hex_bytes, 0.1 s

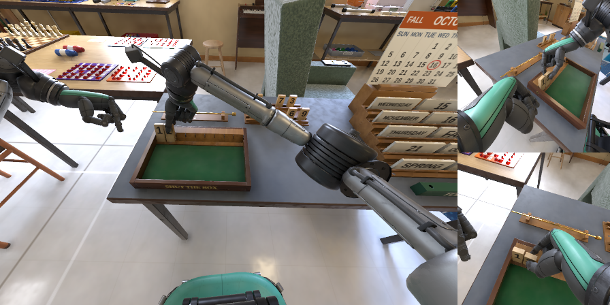R -174 324 364, -42 87 -28, 8 34 94, 4, tips 15 32 125, 16 58 126, 6 45 63, -10 43 56, -22 42 51. L -308 303 329, 52 70 -49, -58 -13 -80, 0, tips 21 -44 81, 18 -48 125, 6 -43 74, -10 -40 66, -22 -39 60. Base. Head -5 33. Camera 387, 2 77 63, 100 -3 0

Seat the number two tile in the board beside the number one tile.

81980579A800800800E9C7FF7E68017FA82C7FA80080080E800800800800800800800800800800800800FFF800800800800800800800800800800800800800800800800800800800800
